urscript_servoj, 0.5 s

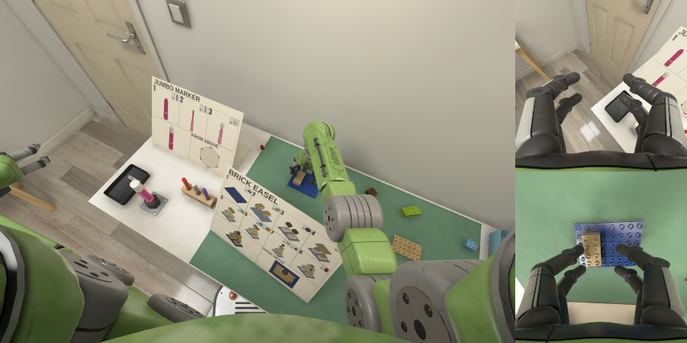R joints -1 4 57 19 28 -94 150, 551 -186 62, 1 0 -100, -50 -87 0, 45, tips 18 -32 147, 18 29 147, -18 29 147, -18 -33 149. L joints 66 -27 88 49 63 -84 69, 435 621 357, 77 28 -57, 34 -94 0, 62, tips 18 39 147, 18 -39 147, -18 -39 147, -18 39 147. Torso joints 802. Base. Head 0 60. Camera 99 2 870, 50 0 -87, 0 -100 0
servoj([-0.0241, 0.0621, 0.9880, 0.3341, 0.4910, -1.6454, 2.6128]) # right
rq_move(164) # right
set_thumb([0.018, -0.032, 0.147]) # right
set_index([0.018, 0.029, 0.147]) # right
set_middle([-0.018, 0.029, 0.147]) # right
set_ring([-0.018, -0.033, 0.149]) # right
servoj([1.1443, -0.4681, 1.5396, 0.8623, 1.0912, -1.4591, 1.2009]) # left
rq_move(130) # left
set_thumb([0.018, 0.039, 0.147]) # left
set_index([0.018, -0.039, 0.147]) # left
set_middle([-0.018, -0.039, 0.147]) # left
set_ring([-0.018, 0.039, 0.147]) # left
set_torso([0.802])
set_base([0.000, 0.000, 0.0000])
set_head([0.0012, 1.0471])

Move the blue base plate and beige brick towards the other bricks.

servoj([-0.0475, 0.0990, 0.9736, 0.3134, 0.4922, -1.6513, 2.6384]) # right
rq_move(168) # right
set_thumb([0.018, -0.030, 0.147]) # right
set_index([0.018, 0.030, 0.147]) # right
set_ring([-0.018, -0.029, 0.147]) # right
servoj([1.1450, -0.4689, 1.5389, 0.8627, 1.0920, -1.4588, 1.1996]) # left
set_thumb([0.018, 0.040, 0.147]) # left
